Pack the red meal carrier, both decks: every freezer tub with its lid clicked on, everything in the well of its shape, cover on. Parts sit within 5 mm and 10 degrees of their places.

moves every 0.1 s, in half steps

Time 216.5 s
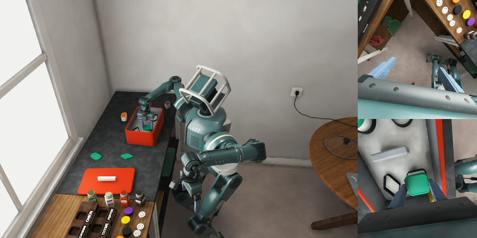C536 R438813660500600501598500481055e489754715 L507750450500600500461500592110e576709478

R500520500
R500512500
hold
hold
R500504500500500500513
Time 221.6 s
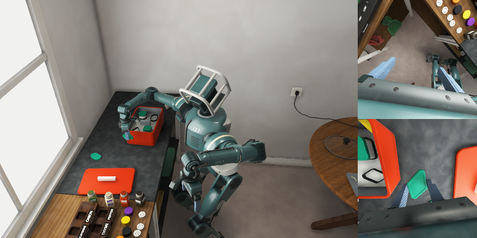C536 R412805628500600501502501400047e447760689 L507750450500600500461500592110e576709478

R552498619501528498500
R552502619500530500500
R553502617500528500500
R553500617501528498500
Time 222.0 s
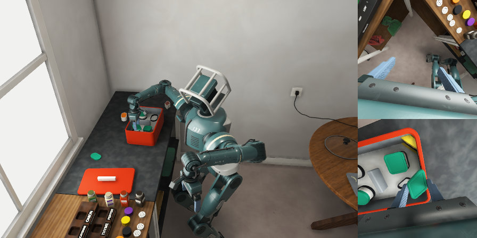C536 R423805654500600500480501402047e470757708 L507750450500600500461500592110e576709478

R552500619501528498500
R552500619501528498500
R552500619500528500500
R553500617500530500500e616486514
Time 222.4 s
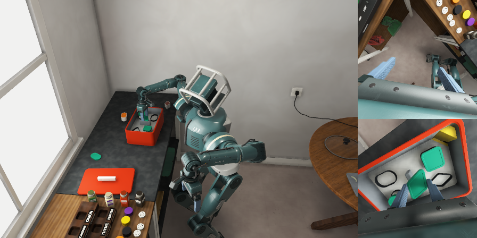C536 R435805681501600500459500409047e497752716 L507750450500600500461500592110e576709478

R553500617500530500500e602496504
R552502619501528498500
R552502619503528499500
R552500619502528501500
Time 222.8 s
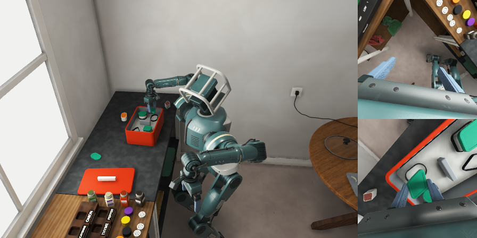C536 R446805706501600500440501420047e518750716 L507750450500600500461500592110e576708478

R550498618500528500500e559500488
R551500617501530498500e543506490
R551500617503530499500
R552500619502528501500
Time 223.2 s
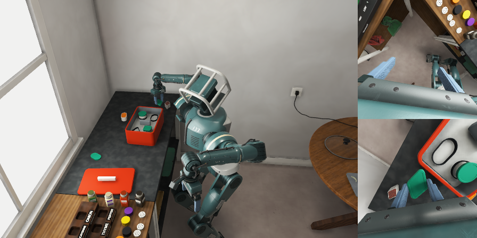C536 R458804732501600500424501435047e529750714 L507750450500600500461500592110e576708478

R552502619500528500500
R551508617501528498500e497504501
R546526608503528499500e490512504
R539544594502526501500e484522506
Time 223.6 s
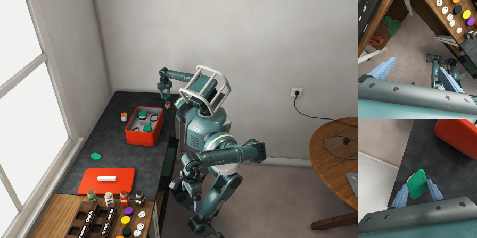C536 R469808757501600499412501453047e529751713 L507750450500600500461500592110e576709478

R526554563502522501500
R510556532503516499500
R502536512
hold
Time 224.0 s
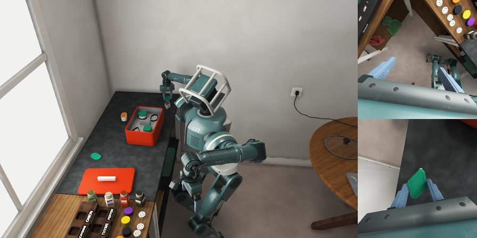C536 R471817764502600500408502462047e527755714 L507750450500600500461500592110e576708478

hold
hold
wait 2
R493524512
R489548521499500502500
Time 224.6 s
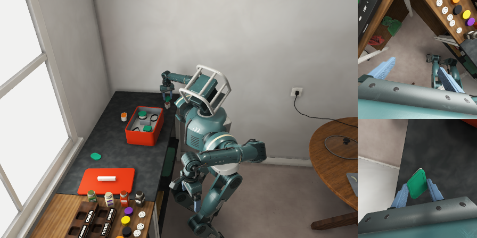C536 R471819764502600500408501462047e525756715 L507750450500600500461500592110e576708478

R491550516
R498540506502500501500
R502528501
R500520500
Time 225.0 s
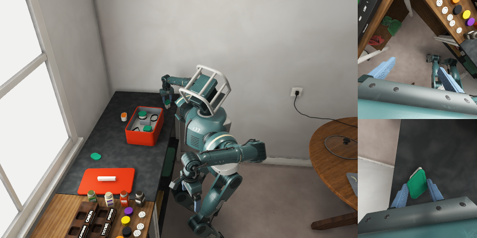C536 R470828767501600500408501461047e522759715 L507750450500600500461500592110e576708478

R500514500
R500510500e500514500
R500506500e500512500
Re500502500
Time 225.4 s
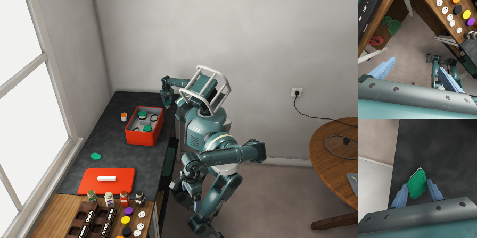C536 R470830767501600500408501461047e522761715 L507750450500600500461500592110e576709478

hold
hold
R500506500
R500510500
R500514500
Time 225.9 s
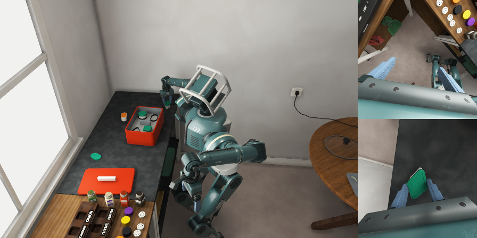C536 R470830767501600500408501461047e522761715 L507750450500600500461500592110e576708478

R500516500
hold
hold
R500508500
R500502500498500499510
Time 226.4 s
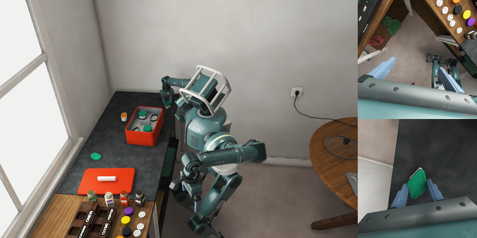C536 R470830767501600501408501461047e522761715 L507751450500600500461500592110e576709478

R500502500500500500509
hold
hold
R500496500
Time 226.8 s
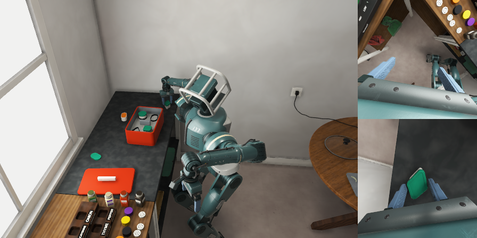C536 R470831767501600501408501461056e522760715 L507750450500600500461500592110e576709478

R500484500498502499500
R500472500497502501475
R500476500
R502490501
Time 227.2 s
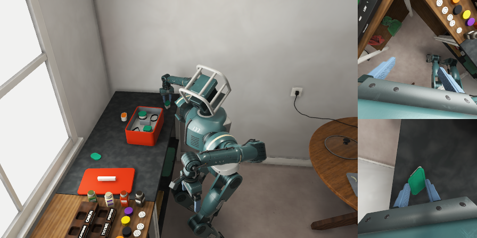C536 R470826767500600500407500462034e523759715 L507750450500600500461500592110e576708478

R500502500
R500510500
R500512500
R500510500
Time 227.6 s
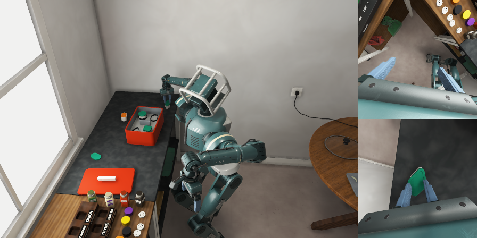C536 R470828767500600500407500462031e522759715 L507750450500600500461500592110e576709478

R500508500
R500510500
R500520500
R500530500
